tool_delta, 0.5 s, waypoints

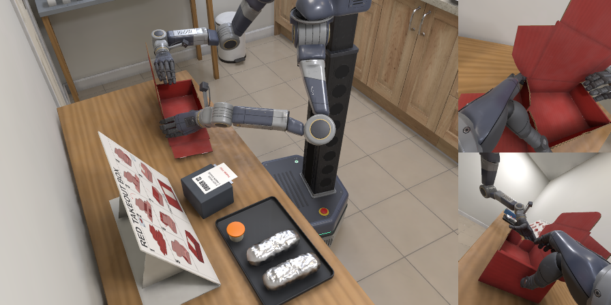R -275 834 1332, 16 75 -64, 17 -66 -73, 81, tips 15 1 125, 21 100 126, 4 95 125, -13 94 121, -28 94 107. L -217 860 1142, -18 54 82, 96 -9 27, 96, tips 17 37 106, 21 -129 107, 4 -130 108, -13 -131 104, -30 -124 84. Base. Camera 916, -4 67 74, 100 6 0

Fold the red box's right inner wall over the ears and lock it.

R502490506509500500494t500494499i500486499m500490500r500489500l500492502 L493499504502500504500t481491504i500500500m500500500r500500500l500500499 B500500500
